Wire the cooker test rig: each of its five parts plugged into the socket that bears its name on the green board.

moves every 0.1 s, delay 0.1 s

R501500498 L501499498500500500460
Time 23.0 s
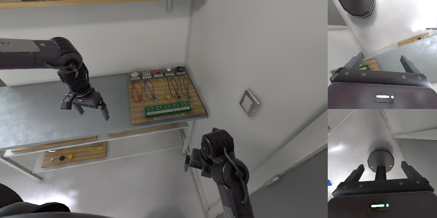C550 R538653296500600500597500475110e552630213 L429634349500600500403500525110e398529290 E515548

R501500497 L498498498500501500460
R502501494 L493498498501502501460
R505503489 L484498496501504501500
R507506484 L474497492501507502500
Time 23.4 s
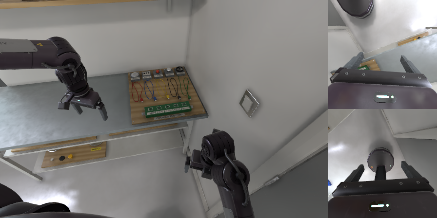C550 R538654295500600500597500475110e552630212 L427634348499600500404499528104e397529289 E515548

R509508477 L466498487501510501460
R512511471 L462502480500514500460
R513512468 L466508476500517498465
R513512467 L474514473499519496500
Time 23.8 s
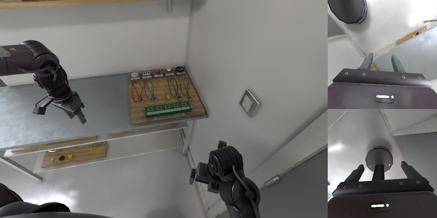C550 R543658285500600500597500475110e554629201 L411634343499600501410499544047e389532280 E515548

R514513468 L484519473498522493500
R514513469 L494522474498524491500
R514513469 L503524476499527490500
R514513468 L509525477499530489500
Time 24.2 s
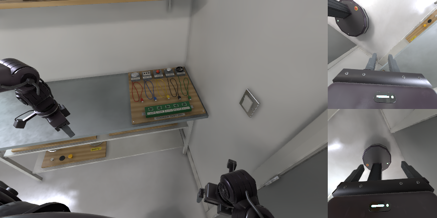C550 R549664272500600500597500475110e557624185 L406644332512599497431510572033e381543269 E515548

R514513469 L514524479500533488500e500508503
R513512470 L518522483502534488500e503506509
R513511470 L520520486503535488500e509493519
R513512469 L522518487504538488500e515485527
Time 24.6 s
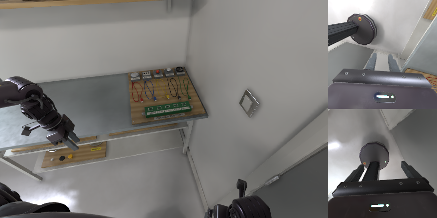C549 R554669258500600500597500475110e558616170 L412655325526596489477518596033e381547270 E515548

R513513469 L522516490506541489500
R514513468 L520513492507543490500
R513511470 L516510493507540492500
R510509475 L511506495506534494500
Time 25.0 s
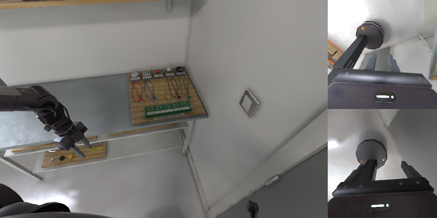C550 R560675245500600500597500475110e554605158 L421661321531593478541508591033e388540283 E515548

R507507482 L506503497505525496500
R505505488 L503501498503516498500
R503502493 L501500498502509499500
R502501496 L500499499
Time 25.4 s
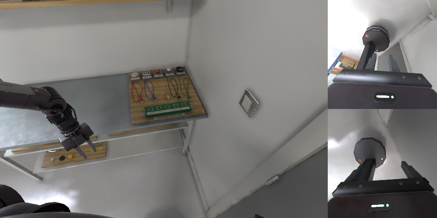C549 R562678238500600500597500475110e549598153 L423663320527592473569500572033e394538290 E515548

hold
hold
hold
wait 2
R502499498 L501498498
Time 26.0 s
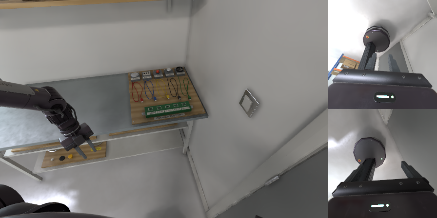C549 R563678238500600500597500475110e549597153 L423663320527593474570500571033e395538291 E515548

L501498497
hold
L501499498
hold
hold
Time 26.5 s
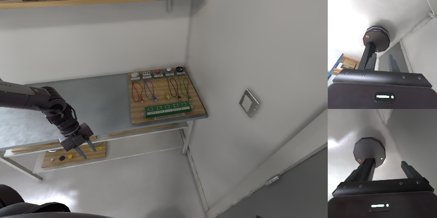C549 R563678238500600500597500475110e548597153 L424663320527593474570500571033e394537290 E515548

B503502497
B510505491
B518509483
B526512476
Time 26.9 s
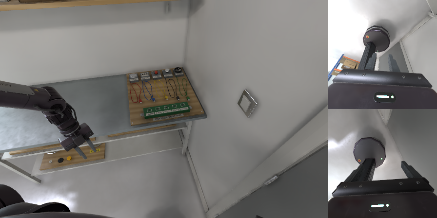C549 R563678239500600500597500475110e548598154 L423663321527593474570499571033e394538291 E515548

B533516470
B539518464
B544521459
B549522455
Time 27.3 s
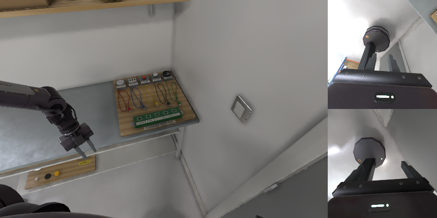C549 R563678238500600500597500475110e550597151 L424663320527593474570500571033e394537286 E515548

B553524451
B555525449
B557526447
B558526446
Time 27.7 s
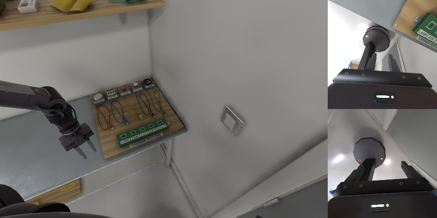C549 R563678238500600500597500475110e550597151 L424663320527593474570500571033e394537285 E515548

B558526447
B556525449
B553524451
B549522453
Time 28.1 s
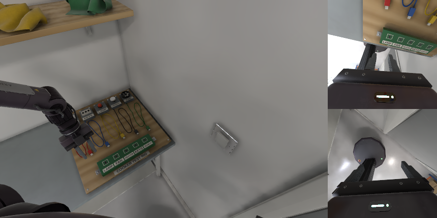C550 R563678237500600500597500475110e549597150 L424663319527593473570500571033e394537284 E515548

B545521458
B540519463
R501500498 B534516469
B527513475
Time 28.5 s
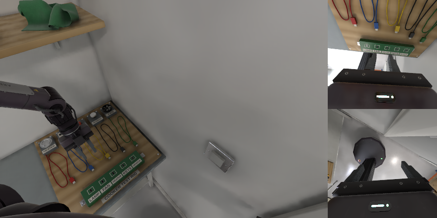C550 R563678237500600500597500475110e549597150 L424663319527593473570500571033e394537286 E515548

B519510481
B512506488
hold
hold
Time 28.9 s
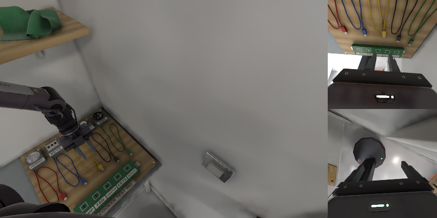C550 R563678236500600500597500475110e548596151 L424663319527593473570500571033e394537288 E515548

hold
hold
hold
hold
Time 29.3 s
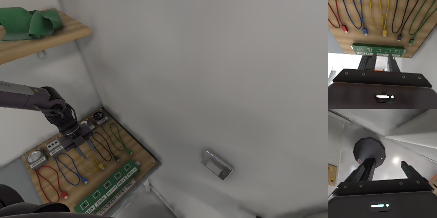C549 R563678238500600500597500475110e548597153 L423663320527593474570500571033e394537291 E515548

hold
hold
hold
E502499
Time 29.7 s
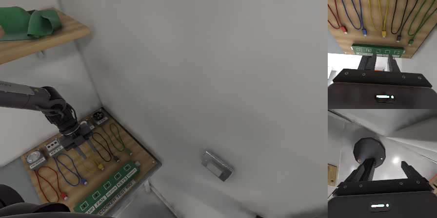C550 R563678238500600500597500475110e548597152 L424663320527593474570500571033e395537290 E515548

R501500499 E513495
E528490
E535488
E526491
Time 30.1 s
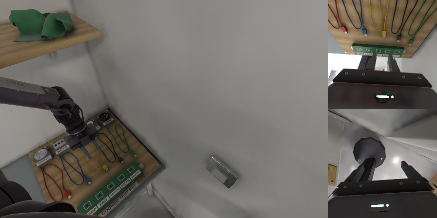C548 R564678233500600500595500468110e543598150 L430664325525593472575500566033e399538297 E519547

hold
hold
hold
hold
hold
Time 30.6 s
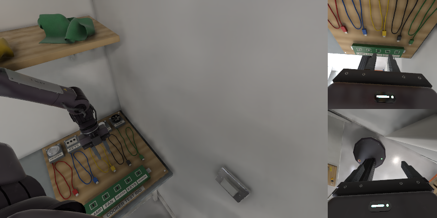C547 R564679229500600500592500462110e537599147 L437664329523593470579500561033e405539304 E523546

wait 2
L499499499
L497498499501499501500
L493497498501498501500
L490496497501497501500
L487495497501496502500
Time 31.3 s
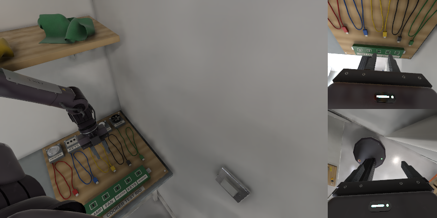C547 R564679229500600500592500462110e537599147 L436664329523593471578500562033e403538303 E523546

L485495496501495502500
L485496494501494502500
L486497491501494502500
L487498488500494501500
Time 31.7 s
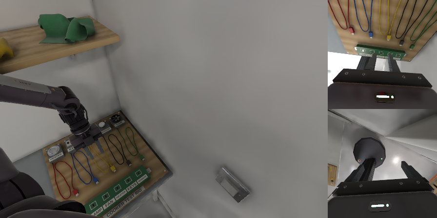C547 R564679229500600500592500462110e537599147 L429662328522594474573501568033e399538298 E523546

L489499486500494501500e485506483
L494501484499494500500e484510482
L499503482499495499500e485512482
L503505480498496499500e487514484
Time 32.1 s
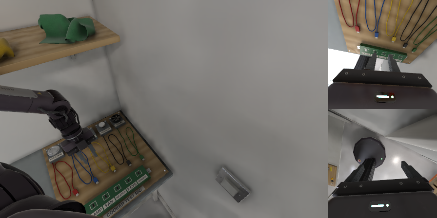C547 R564679229500600500592500462110e537599147 L425662323524594476567502574033e392540290 E523546

L509506480498497498500e488517485
L515507480497498497500e490521488
L520507480497500497500e492521491
L523507480497501497500e495521494
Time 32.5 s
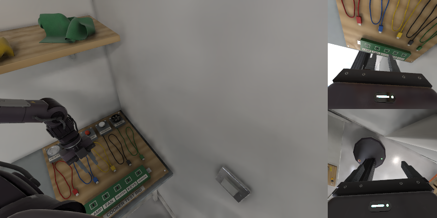C547 R564679229500600500592500462110e537599147 L428665315528592474563502578033e387547284 E523546

L526506482497502496500e495521496
L527505483497504496500e499523498
L527503485498505497500
L526502486498505497500
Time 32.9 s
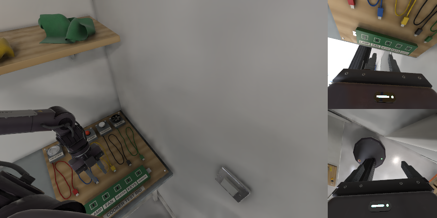C547 R564679229500600500592500462110e538599147 L439668307532589469566502575033e385557282 E523546

L524501487499505497500
L522500490499506498500e503512504
L520499492499505498500
L518498493500505498500
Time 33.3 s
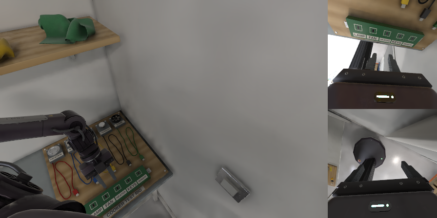C547 R564679229500600500592500462110e538599147 L449669302533587465572501570033e386564283 E523546

L513499493500505499500
L509499495500503500500
L506498497
L503499498500501500500
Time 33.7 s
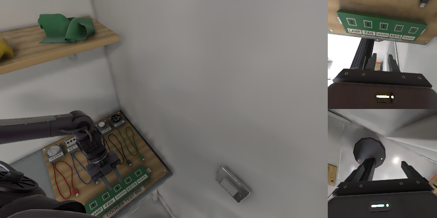C547 R564679229500600500592500462110e537599147 L455669300532587462576500565033e387567285 E523546

hold
hold
L500503510e504505505
L500508522e508513509
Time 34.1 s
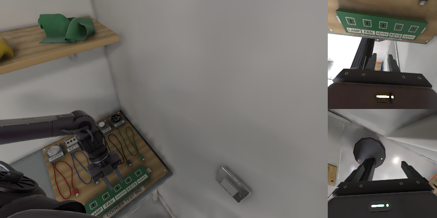C547 R564679229500600500592500462110e537599147 L456669300532587462577500564033e388568285 E523546

L501514536e515524515
L501519545
L501520550
L501520548500499500500e532524525
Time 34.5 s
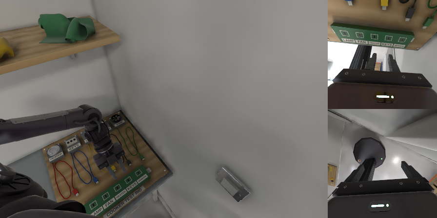C547 R564679229500600500592500462110e538599147 L456675315532586461577500564033e394578292 E523546

L501522542e535514529
L500523536e536507529
L500520527e531505521
L499515516e522505513
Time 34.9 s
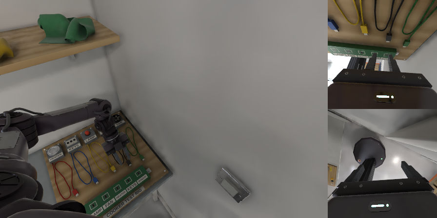C547 R564679229500600500592500462110e537599147 L456685333533586461576500565033e409585303 E523546

L499508506501500501500
hold
hold
hold
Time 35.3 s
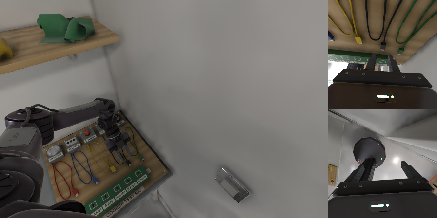C547 R564679229500600500592500462110e537598146 L455689338532586462576500565033e415586307 E523546

L501508499
L501518500
L501522499
L501520499
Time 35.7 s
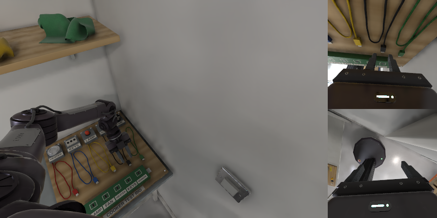C547 R564679229500600500592500462110e537599147 L456693339532587462576500565033e418589308 E523546

L501514499501501500500
L500508498
L499503498
hold
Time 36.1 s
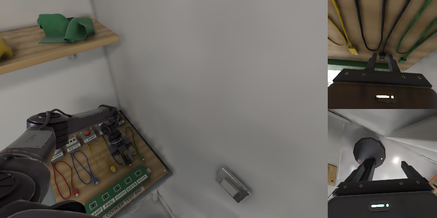C547 R564679229500600500592500462110e537598146 L455700338532587462577500564033e423592308 E523546

hold
L502499499500500500466
hold
hold
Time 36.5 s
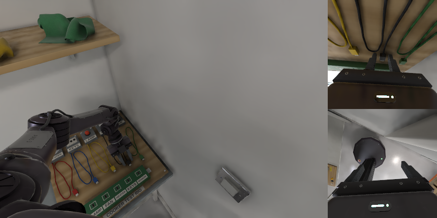C547 R564679229500600500592500462110e537598147 L456700338532587462577500564033e424592308 E523546

hold
hold
L500499499
hold
hold
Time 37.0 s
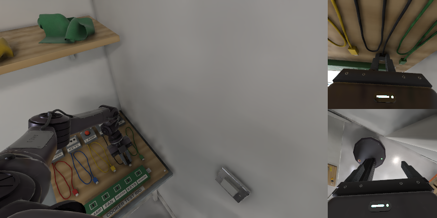C547 R564679229500600500592500462110e537598147 L456700339532587462577500564017e424593308 E523546

L500493499503502500500
L500486500508505499500
L500482499513509498500
L500481498518513498500
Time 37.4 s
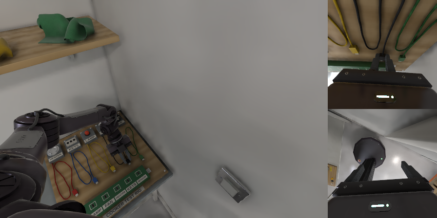C547 R564679229500600500592500462110e537598146 L455697339531589467580494559017e418590306 E523546

L501482499522516498500
L503484497524517497500
L506487495524517496500
L507490492524517497500
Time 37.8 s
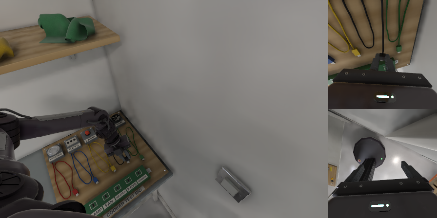C547 R564679229500600500592500462110e537598147 L456690339529595492591476533017e401581298 E523546

L508493489524518497500
L508494487524518497500
L509494486524517497500
L509494486524517497500
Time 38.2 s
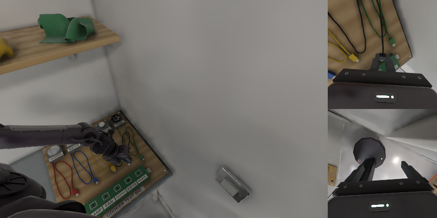C547 R564679229500600500592500462110e537599147 L459687334534593518594467496017e391573289 E523546

L509494487524517497500
L510494487525517497500
L512496487525517497500
L512498488525517497500
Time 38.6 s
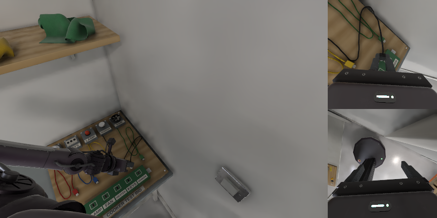C547 R564679229500600500592500462110e537599147 L463685329545580539587471460017e388570284 E523546

L512500489525518497500
L513500488524518497500
L511502489522516497500
L508504492519513497500
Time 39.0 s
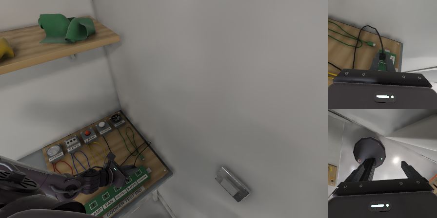C547 R564679229500600500592500462110e538599147 L468685324560562551571488431017e389577283 E523546

L505506496514509498500
L503506498508505499500
L502503499504503500500
hold
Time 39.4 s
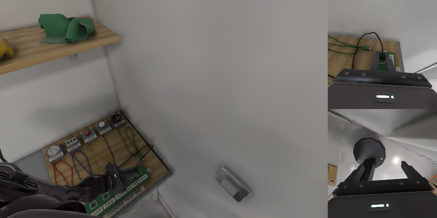C547 R564679229500600500592500462110e538599147 L470688322568550553562499422017e392585283 E523546

hold
hold
L502501501499499501500
L503504502
L504505502
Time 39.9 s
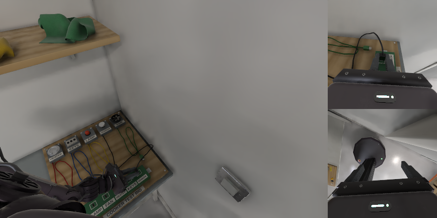C547 R564679229500600500592500462110e538599147 L470688323568551553562500422017e392585283 E523546

L503506501500500501500
L502507500
L500509498
L500513498
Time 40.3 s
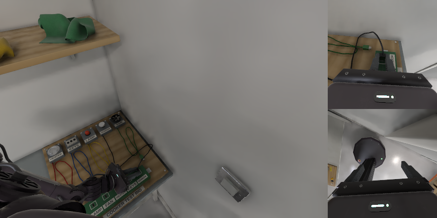C547 R564679229500600500592500462110e538599147 L471691324567552553562500422017e393587283 E523546

L500515498e507509503
hold
L500511499
hold
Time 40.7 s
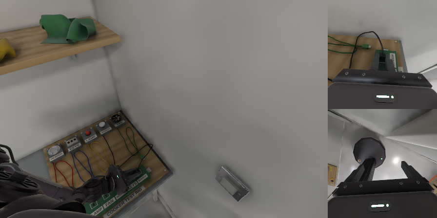C546 R564679230500600500592500462110e538599148 L471693324568549555563500422017e395590285 E523546

hold
L500504499
L501499500
L501498500
hold
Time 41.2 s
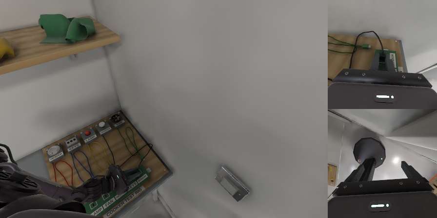C547 R564679229500600500592500462110e538599147 L471693324567551554563500422017e394589284 E523546

hold
L501498500500500500517
hold
hold
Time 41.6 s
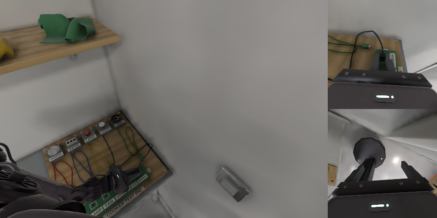C547 R564679229500600500592500462110e538599147 L471693324567552553562500422017e394588284 E523546

hold
hold
hold
L500499497
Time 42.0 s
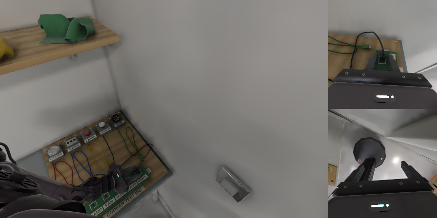C547 R564679229500600500592500462110e538599147 L471692324567552553562500422034e394588284 E523546

L495495494497498500500
L489490491494495500500
L483486489489491501500
L480485491483487502500
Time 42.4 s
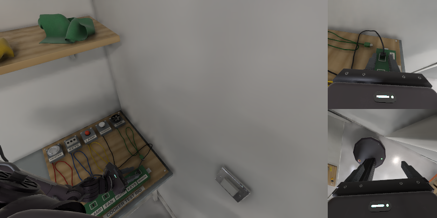C547 R564679229500600500592500462110e538599147 L468689321564556553566495425034e392585283 E523546

L481487497478484502500
L482491502476482502500
L481493503475481502500
L478494502474481502500
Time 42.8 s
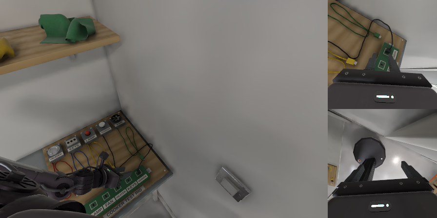C547 R564679229500600500592500462110e538599147 L459685321549574545583475450034e387570282 E523546

L471497500474480502500
L465500497474480503500
L463501495473481503500
L462501494473481502500
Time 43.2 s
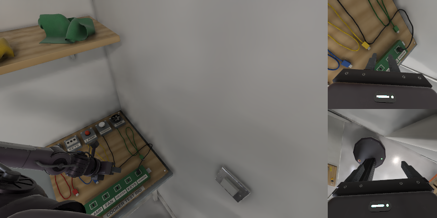C547 R564679229500600500592500462110e538599147 L445684321536590525593466489034e384560280 E523546

L462501494474480502500
L463501494474480503500
L469503494473481502500
L475506494473481502500
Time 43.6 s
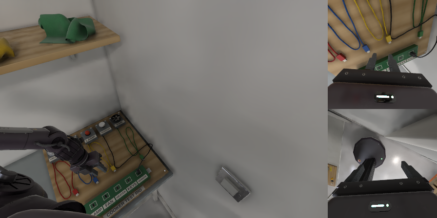C547 R564679229500600500592500462110e538599147 L429684319530595497591473530034e384558280 E523546

L482508495474481503500
L487509495475481503500
L491507496479485502500
L494504496485490501500
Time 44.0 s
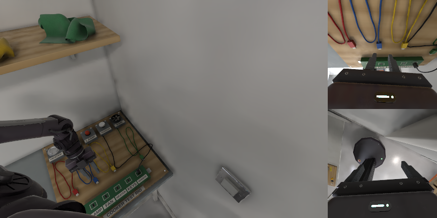C547 R564679229500600500592500462110e537599147 L421688317532590470578493562034e389569286 E523546

L497502497492495501500
hold
L500499498
hold
